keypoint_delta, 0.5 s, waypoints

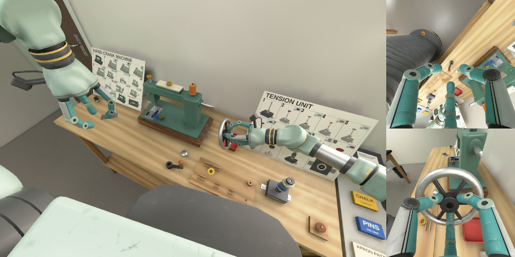R 152 524 398, -82 41 40, 57 51 65, 32, tips 0 -25 146, 20 10 146, -22 12 146. L -259 297 286, 0 100 -1, -69 1 72, 40, tips 0 28 146, 24 -14 147, -24 -14 146. Base. Head 16 51. Camera 694, 0 78 63, 100 0 0

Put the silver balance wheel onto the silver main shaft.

R514500518504469525479477484t499517493i487488492m519487490 L500500500496500503503500496t500499500i500500500m501500500 B500500500
